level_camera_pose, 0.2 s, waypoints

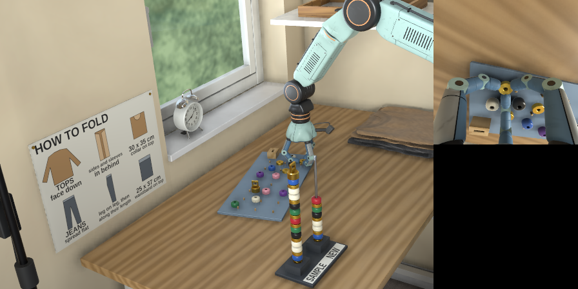R 196 811 1644, 0 100 0, -63 0 -77, 19, tips 0 -18 132, 15 9 132, -15 8 132. Base. Camera 817, -4 40 92, 99 10 0
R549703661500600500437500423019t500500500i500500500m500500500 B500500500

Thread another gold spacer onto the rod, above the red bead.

R549703661500600499437500423004t500503498i495497497m505497497
